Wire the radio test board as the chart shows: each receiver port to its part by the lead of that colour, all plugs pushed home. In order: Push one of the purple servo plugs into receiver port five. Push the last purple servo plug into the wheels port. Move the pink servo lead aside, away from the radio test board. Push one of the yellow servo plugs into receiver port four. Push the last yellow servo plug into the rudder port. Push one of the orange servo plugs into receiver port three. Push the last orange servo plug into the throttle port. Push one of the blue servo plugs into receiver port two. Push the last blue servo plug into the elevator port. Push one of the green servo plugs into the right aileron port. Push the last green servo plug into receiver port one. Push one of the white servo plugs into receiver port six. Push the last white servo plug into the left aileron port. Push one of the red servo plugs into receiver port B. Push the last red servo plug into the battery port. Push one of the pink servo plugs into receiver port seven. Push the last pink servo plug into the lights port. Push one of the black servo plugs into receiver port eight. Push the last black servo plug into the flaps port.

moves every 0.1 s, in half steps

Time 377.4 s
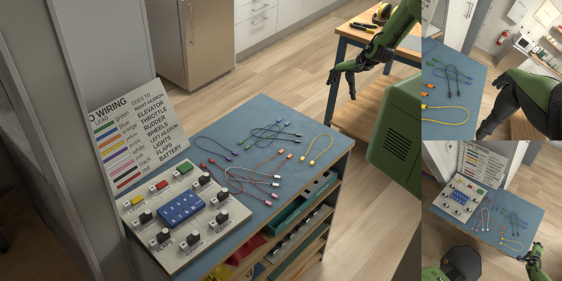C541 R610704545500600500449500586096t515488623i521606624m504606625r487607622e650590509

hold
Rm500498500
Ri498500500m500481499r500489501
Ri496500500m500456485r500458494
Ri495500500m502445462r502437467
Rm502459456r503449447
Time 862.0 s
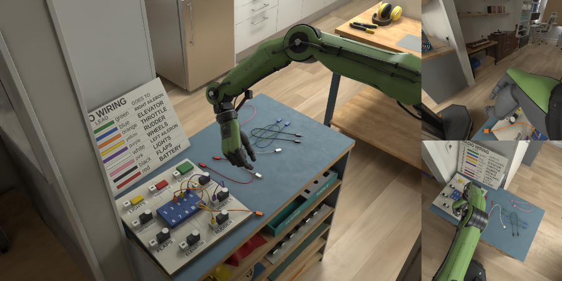C541 R522704455555583486469505405009t515530624i515564625m506543574r490540566e556622476

hold
R502500502500500500500
hold
R498490498500496500500
R496472499498488498500
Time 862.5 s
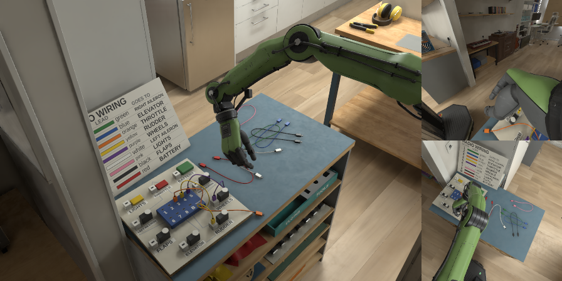C541 R522703455555582487471504404009t515530624i515564625m506543574r490540566e556622476

R494468499498486498500
R498480498498492500500
hold
hold
hold
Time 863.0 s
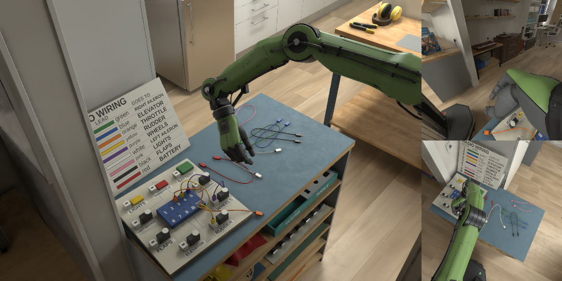C541 R521700455556582489476503403009t515530624i515564625m506543574r490540566e555620474

R500502500
R500510500e500510500
R502520500e500520500
R500530500e500532500
R500540500e500540498
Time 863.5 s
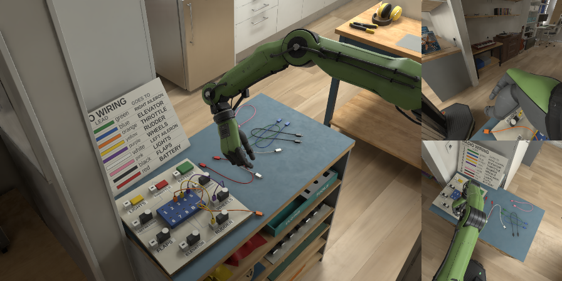C541 R522703455556582489476503403009t515530624i515564625m506543574r490540566e555624474

R498550500e500546500
R500554498e500548500
R500556498e500548500
R500550500e500546500
R498548500e500546500
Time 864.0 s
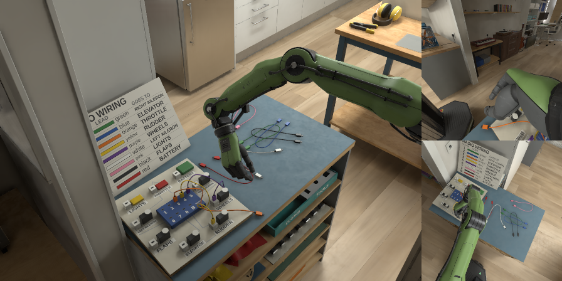C541 R522718455555582489476504403009t515530624i515564625m506543574r490540566e555636474

R498546500e500546500
R498548498e500546500
R498550498e500546500
R498550500e500546500
R498548500e500546500
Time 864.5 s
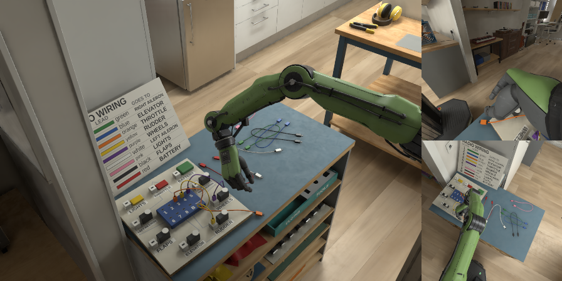C541 R522731455555583489476504403009t515530624i515564625m506543574r490540566e555649474

R500546500e500546500
R500548500e500546500
R498550500e500546500
R498550500e500546500
R498548500e500546500
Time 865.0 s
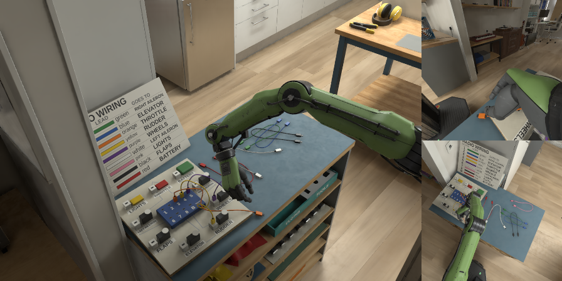C541 R522743455555583489476504403009t515530624i515564625m506543574r490540566e555661474

R500546498e500546500
R500546498e500546500
R500544500e500546498
R498536500e500544498
R498526500e500532498
